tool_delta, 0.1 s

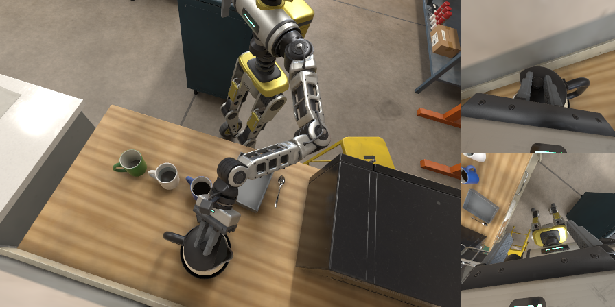R -5 424 688, 0 100 0, -47 0 88, 110. L -11 641 31, -31 54 -78, -72 40 56, 23. Camera 912, 8 90 42, 100 -9 0

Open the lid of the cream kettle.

R500500500 L510505496507495513497
